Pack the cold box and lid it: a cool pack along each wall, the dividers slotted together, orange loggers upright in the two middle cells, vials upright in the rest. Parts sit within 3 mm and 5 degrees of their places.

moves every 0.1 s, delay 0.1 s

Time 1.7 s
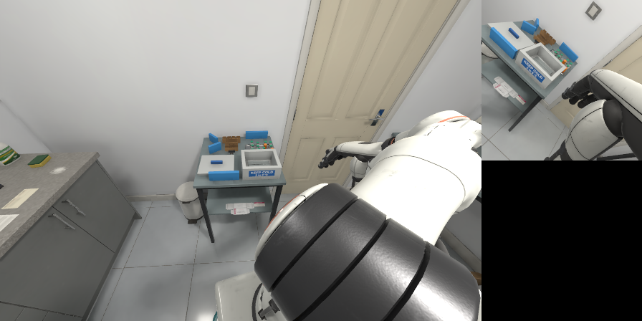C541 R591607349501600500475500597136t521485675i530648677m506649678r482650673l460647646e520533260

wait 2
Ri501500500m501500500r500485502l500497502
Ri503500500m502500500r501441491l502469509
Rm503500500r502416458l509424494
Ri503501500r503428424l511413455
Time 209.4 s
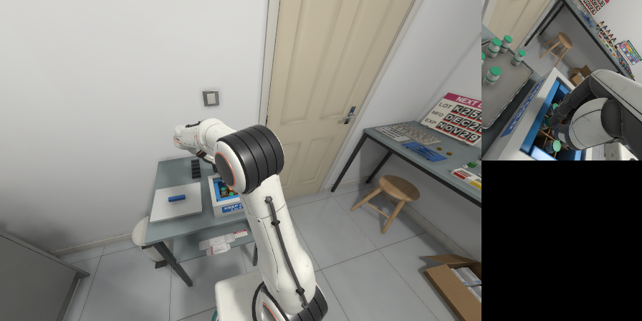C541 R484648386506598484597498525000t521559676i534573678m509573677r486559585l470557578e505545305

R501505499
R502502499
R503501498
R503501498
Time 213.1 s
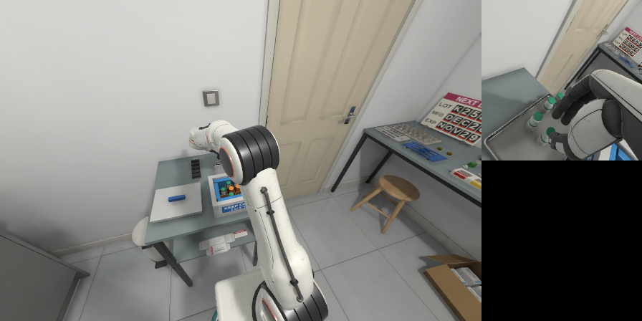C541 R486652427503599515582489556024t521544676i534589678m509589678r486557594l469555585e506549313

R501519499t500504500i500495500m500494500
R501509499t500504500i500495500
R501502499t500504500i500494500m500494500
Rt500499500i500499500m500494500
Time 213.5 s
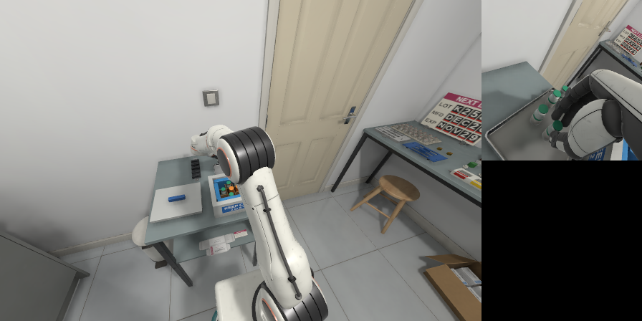C541 R486660427503599515582489557016t521547677i534585678m509584678r486557594l469555585e504551315

Rm500494500
Rt500501500i499498500m500499500
Rt501506499i499496499m500500499r500500499l501500499
Rt501509498i499495499m500500499r500500496l501501496
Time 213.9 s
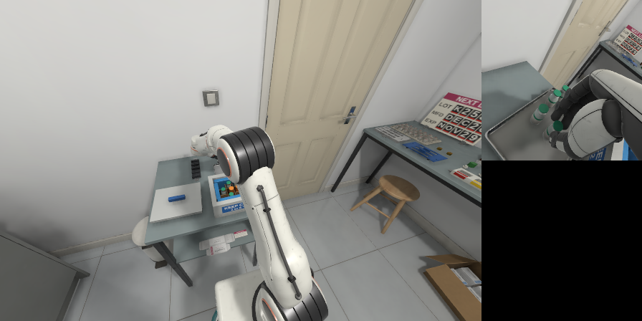C541 R486660427503599515582489557014t521546677i534584678m509579679r486557594l469555585e504551315

R501497499m500498498
R501486499r500500496l501501496
R501473499t501507498i499495498m500497498r500500496l501501496
R501460496t501508498i499494498m500497499r500500496
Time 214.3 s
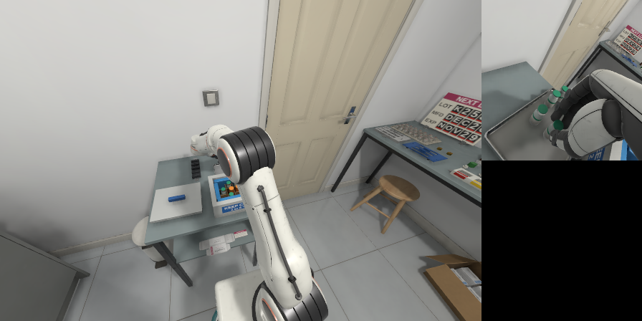C541 R486657427503599515582489556012t521549676i534583679m509580677r486557589l470556580e506550313

R503454490r500501496l500501497
R508458477499500502500r499501496l500501497
R514467463498500503500t501509498m500497499r499501496l500501497
R517474453498500503500t501510497i499494498r499501496l500501497
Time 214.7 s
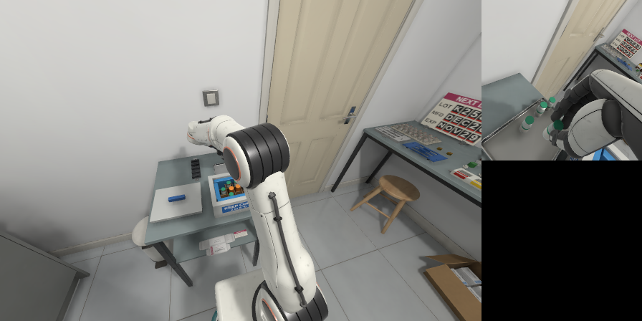C541 R488639420501599514582491557011t521549676i534582678m509580678r486558584l470558576e512541301

R517479449498500503500m500496498l500501497
R517482449497500503500r500502498
R518483449497500503500r500502498
R518483449497500503500
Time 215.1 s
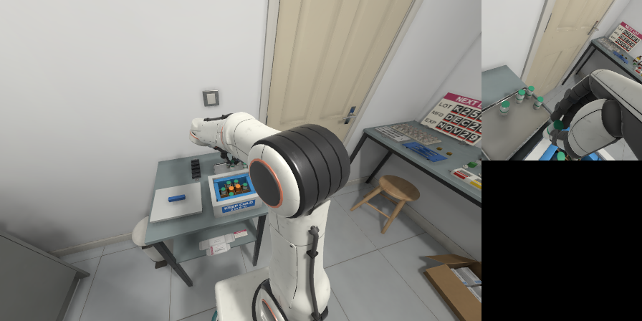C541 R493631401496599513582495557011t521549676i534582678m509580677r486559581l469559573e521535286

R517485449497500503500
R516497454497500502500
R514511461497500502500
R508521476497500501500
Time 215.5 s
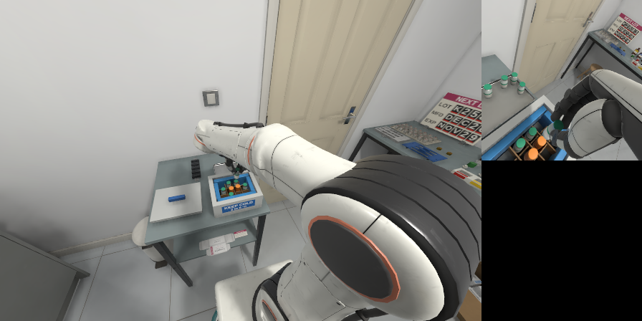C541 R501627378492599511582501557011t521549676i534582678m509580677r486560580l469559573e535532263

R503523490
R501515498
R501505499
hold
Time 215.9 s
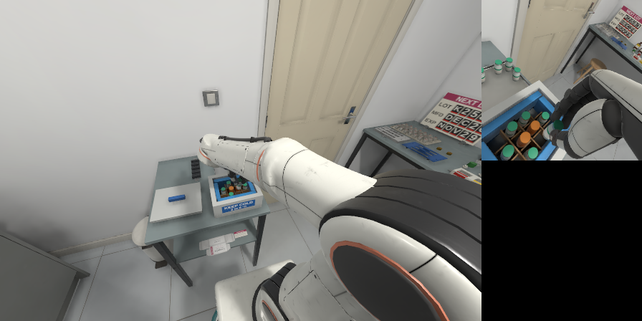C541 R502634374491599509582502557011t521549676i534582678m509580677r486560580l469559573e535532263

hold
hold
hold
R500500501
hold
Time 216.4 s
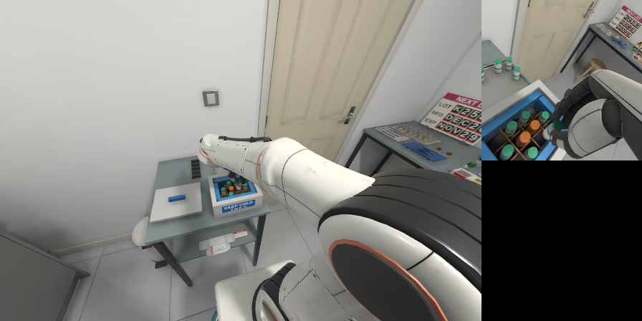C541 R502634374491599508582503557011t521549676i534582678m509580677r486560580l469559573e534532264

hold
R501500500
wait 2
R501500500498503500500
R501501501497505499500m499497499r499502499
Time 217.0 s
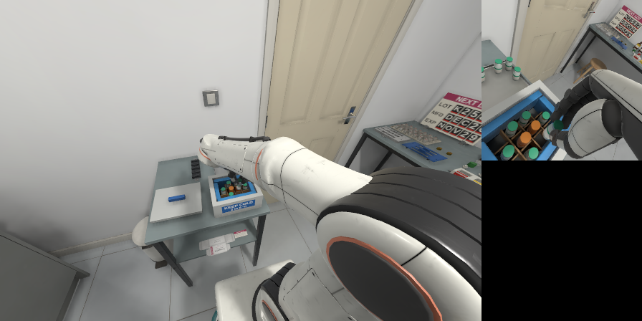C541 R502634374491599508582503557011t521549676i534582678m509580677r486560580l469559573e534532264

R501501502496506499500
R501503502496506499500
R502510501
R501519500
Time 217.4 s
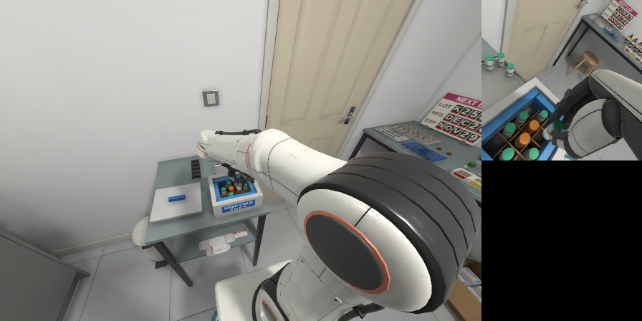C541 R502637374493600503587505549010t521549676i534582678m508579678r485561579l469559572e530532270

R501522500
R501523500
R501522500
R501522499
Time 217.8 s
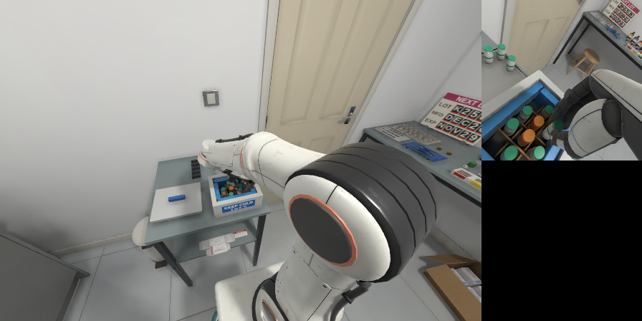C541 R502647375493600503587505549010t521549676i534582678m508579678r485561579l469559572e528533274

R501516499
R501512499
R501508499
R501505500t502507498i499495498m500498499
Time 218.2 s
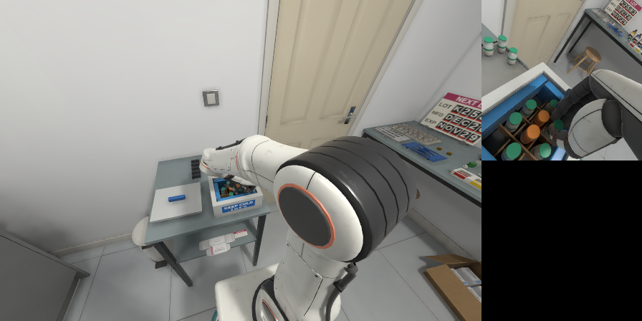C541 R502653374493600503587505549010t521549676i534582678m508579678r485561579l469559572e526533277

Rt501502500i500498500m500499500
Rt500499500i500501500m500501500l500500501
Rt500499500i500501500m500502500l500500501
Rt500498500i500502500m500502500l501500500
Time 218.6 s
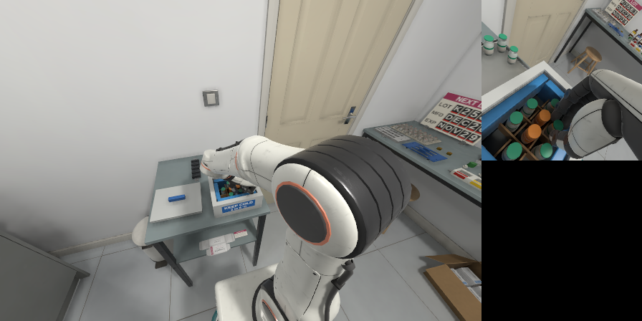C541 R502654375493600503587505549013t521547676i535584678m509580678r485561579l468559573e526533277

Ri500502500m500503500l501500500
hold
hold
Rt500501500
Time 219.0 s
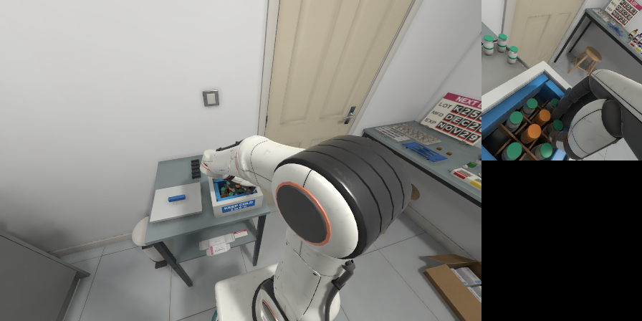C541 R502654375493600503587505549017t521546677i535585678m509583678r485561579l469559573e526533277

hold
hold
R500498499
R500497499r501500500l499500500
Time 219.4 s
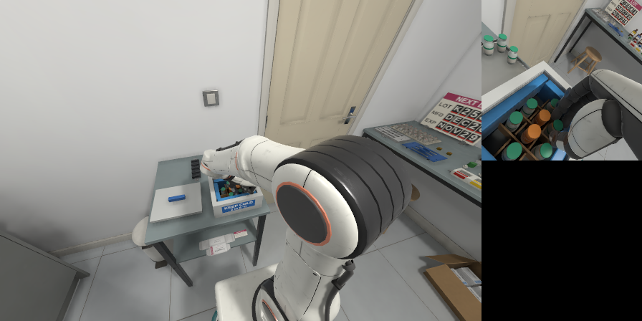C541 R502654375493600503587505549016t521547677i535586678m509583678r485561579l469559573e526533277

R501494500
R501492500m500499500
R500488500r499500500l501500500
R499484502t500499500i500502500m500501500
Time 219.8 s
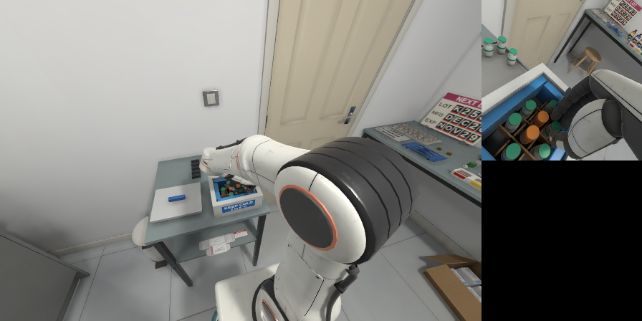C541 R502650375493600503587505549016t521547677i535586678m509583678r486561579l467559573e527533276

R497483513500498500500t500497500i499504500m500506500r499500504l502498503
R493485526500495499500r500497508l501499504
R489487539500493498500r500498505l502497507
R486488546500491498500r500497508l501499504
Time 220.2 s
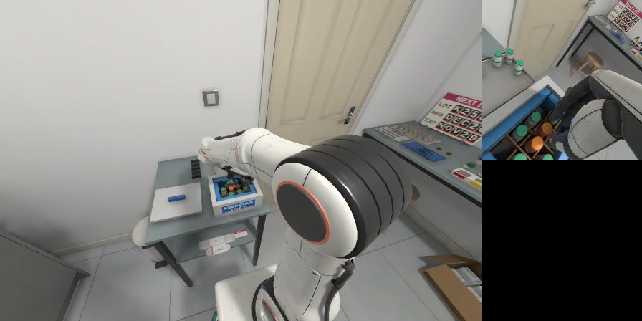C541 R500644382494600503585504553023t521544677i534589678m509588678r485559585l469558576e526533277

R485488549501491499500r500498507
R485488549501491499500l500500502
R485487550501491499500l500500502
R485488549502491499500r500500502l500500502
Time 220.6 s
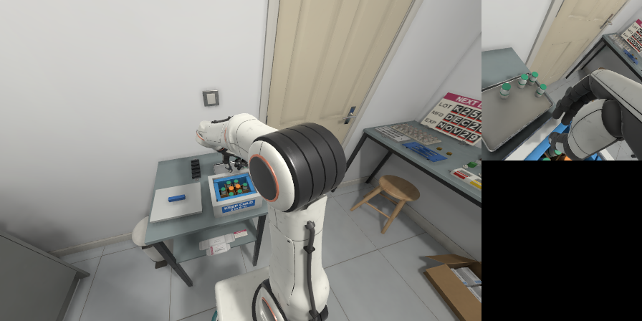C541 R493639406497600501576502565024t521544676i534590678m509589678r486557593l469556581e518537294

R485488549502490499500l501500502
R485490549502490499500l501500502
R486497547502489498500l501500502
R487508542503487498500
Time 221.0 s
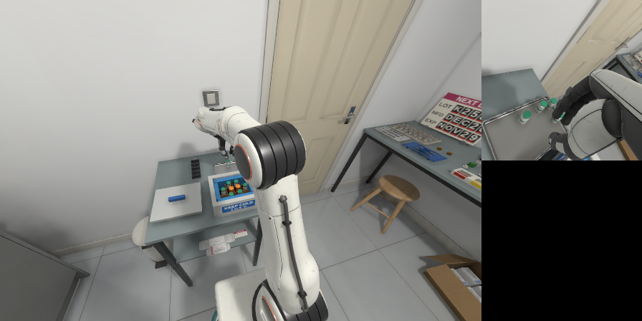C541 R487635425499600501566500575024t521544676i534590678m509589678r486557594l469556583e514542305

R490523531503488499500l501499502
R494534520502490499500
R497533510502493500500
R499525502502496500500
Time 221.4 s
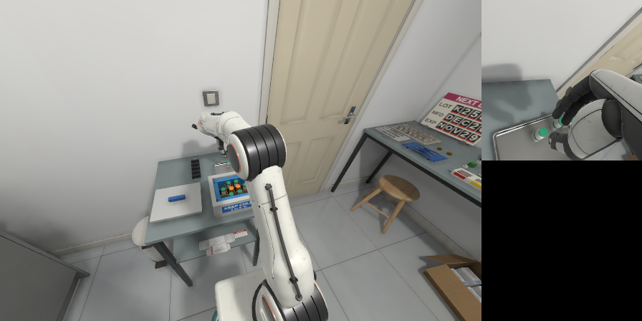C541 R484648438502600501552498585024t521544676i534590678m509589678r486557594l470555585e510550316

R501513499502498500500
hold
hold
hold
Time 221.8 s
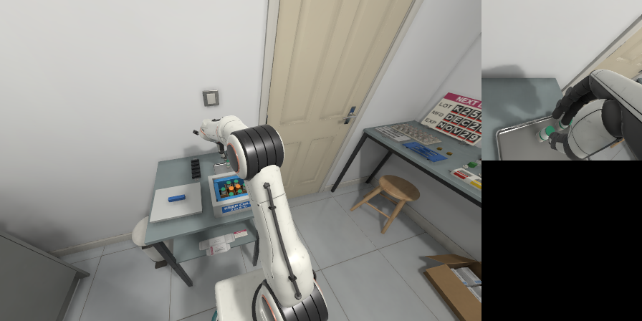C541 R484651438502600503551496586024t521544676i534590678m509589678r486557594l470555585e509551317

hold
hold
R501499498
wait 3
R501500500
R501503500
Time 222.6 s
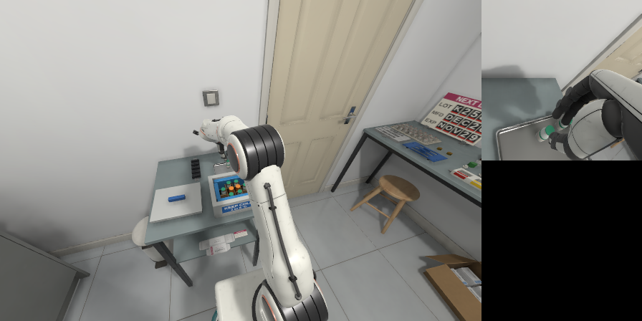C541 R484651438502600503551496586024t521544676i534590678m509589678r486557594l470555585e510550317

R501514499
R501523499t500502500i500496499m500498500
R501520499t500505500i500494499m500495500
R501509499i500494500
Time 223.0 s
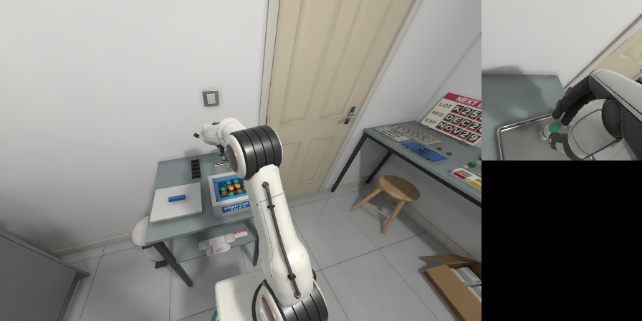C541 R484657438502600503551496586023t521544677i534589678m509589678r486557594l470555585e509552319

Rt500504500i500496500m500495500
Rt500499500i500501500m500495500
Rm500495500
Rt500502500i500498500m500500499
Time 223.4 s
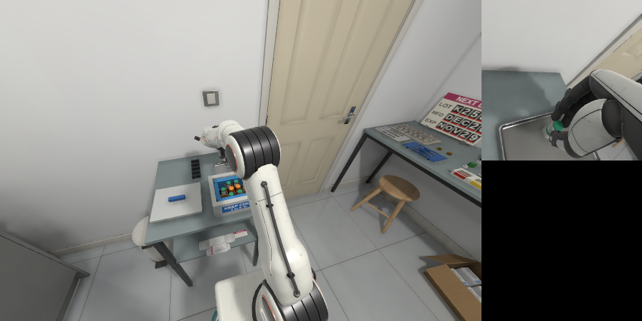C541 R484660438502600503551496586015t521547677i534585678m509582678r486557594l470555585e508553319

Rt501508498i499496499m500500499r500500498l500500498
Ri499495499r500500496l501500496
R501497500r500500496
R501488499m500498499r500500496l501501496
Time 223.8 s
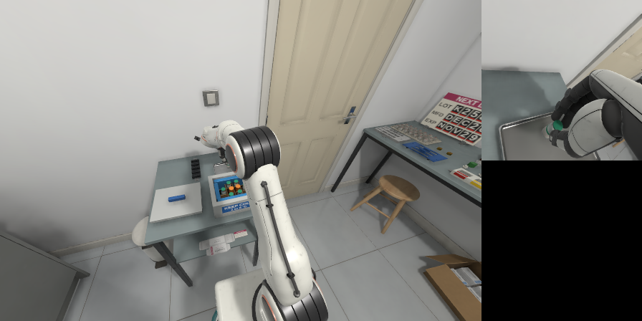C541 R484660438502600503551496586013t521549676i534585678m509582678r486557591l470555582e508553319

R501477499500501501500t501506499i499495499r500500496l501501496
R503464495500504500500t501507498m500497499r500500496
R506459490500509500500r500501496l500501497
R510463480500512500500t501508498i499494498r500501496l500501497
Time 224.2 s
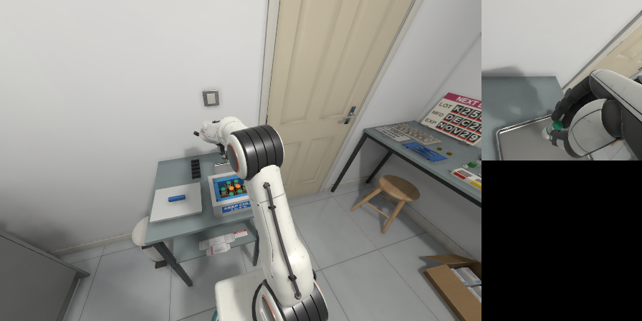C541 R485649437502600503555496584013t521549676i534585679m509582677r486556587l470556578e510549315

R515472470499513500500t501509498r500501496l500501497
R519479461499513500500i499493498r500501496l500501497
R521482456499513499500
R522484454499513499500r499502498l500501498
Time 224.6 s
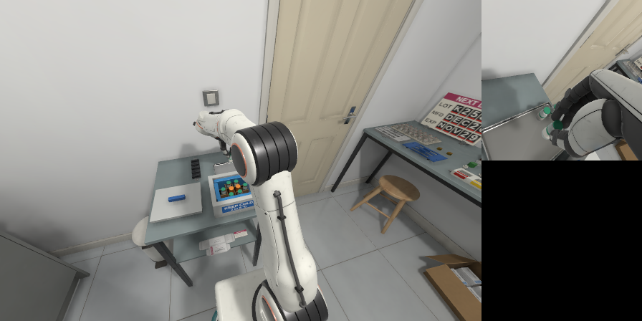C541 R491637423502600504570496572012t521550677i534584678m509582677r486558582l469558574e514542303

R522484455499512499500r499502498l500501499
R522484456498512499500
R522485456498513499500r500502499
R520491460498513500500
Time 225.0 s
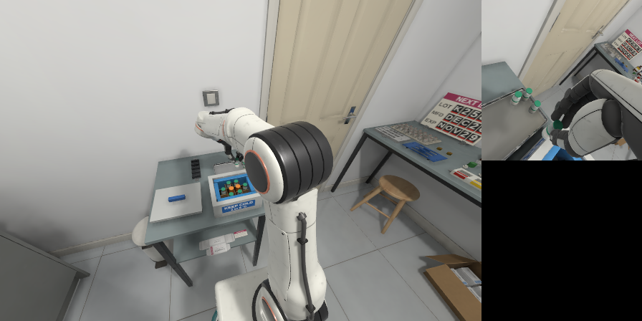C541 R500630405503600504582496558012t521550677i534584679m509582677r486559580l469559572e520536290

R516499468498512500500
R511509479498509499500
R505516490499506499500
R502513497499504499500
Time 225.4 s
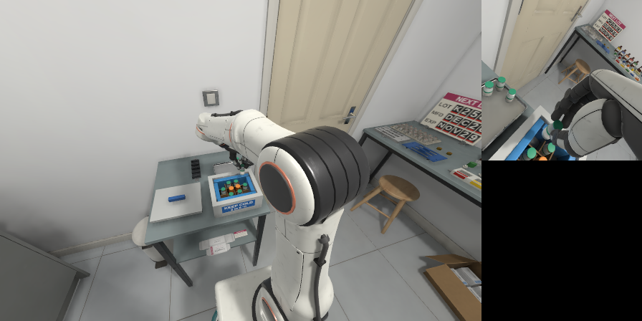C541 R505631393503600503590496544012t521550677i534584679m509582677r486561580l469559572e522535286

hold
hold
hold
R501501498502500500500
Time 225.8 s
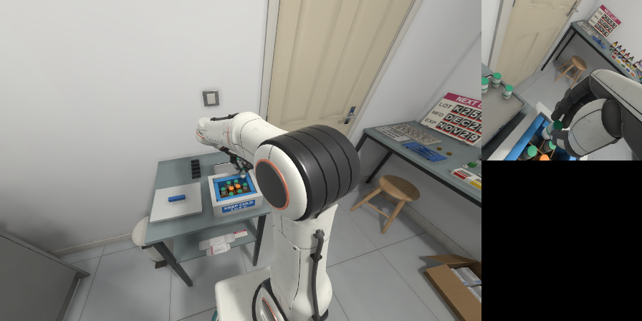C541 R506634393503600502591496542012t521550677i534584679m509582677r486561580l469559572e521535287

R501504497505500501500
R501512497
R501519498
R501523499
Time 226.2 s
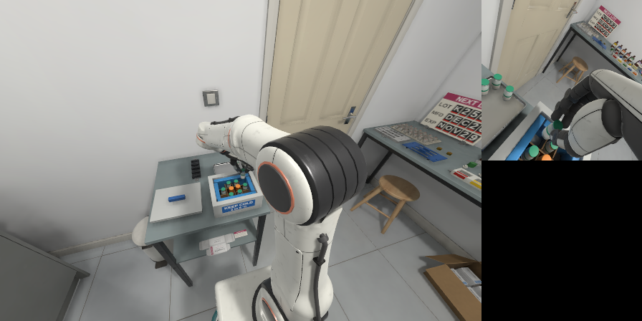C541 R506638392503600506591495542012t521550677i534584679m509582677r486561580l469559572e521535287

R501522499
R501519499
R501513500
R501507499
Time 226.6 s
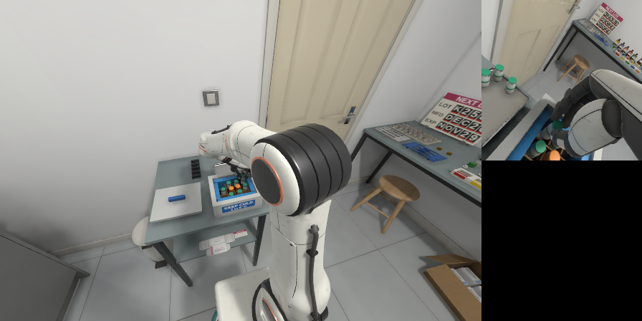C541 R506647392503600506591495542012t521550677i534584679m509582677r486561580l469559572e520536290

R501504499
hold
hold
hold
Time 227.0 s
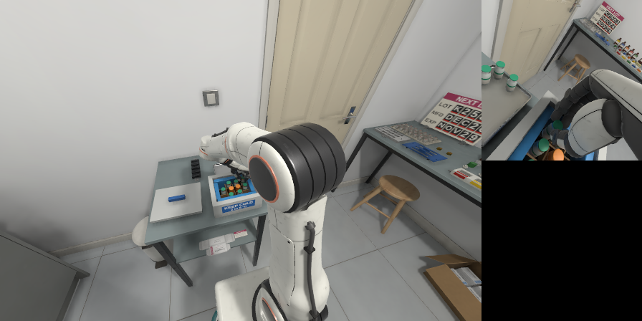C541 R506649392503600506591495542012t521550677i534584679m509582677r486561580l469559572e519536290

Rt501504499i499496499m500499500
Rt501500500i500499500m500499500
Rt500499500i500501500m500501500
Rt500498500i500502500m500502500
Rt500498500i500503500m500503500
